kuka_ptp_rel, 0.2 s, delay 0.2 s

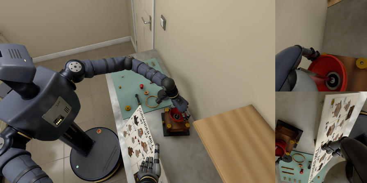R joints 89 14 -61 49 -72 97 -62, 624 8 374, -24 94 -24, 1 -25 -97, 96, tips 15 -12 123, 21 106 124, 4 106 125, -13 107 122, -28 104 102. L joints 61 52 -55 81 67 -61 3, 651 330 161, 0 4 -100, -94 33 1, 94, tips 14 6 124, 23 -103 125, 6 -102 126, -10 -43 56, -22 -41 51. Torso joints 760. Base. Camera 660 -136 1019, -29 50 -82, 91 41 -7

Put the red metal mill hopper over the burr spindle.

R: PTP_REL {A1 0.00, A2 0.02, A3 0.01, A4 0.05, A5 0.01, A6 0.00, A7 0.03}
L: GRIP(96.0)
L: SET_thumb({thumb_x -0.5, thumb_y 13.6, thumb_z -1.6})
L: SET_index({index_x 0.6, index_y -8.9, index_z -1.6})
L: SET_middle({middle_x -0.2, middle_y -8.9, middle_z -0.4})
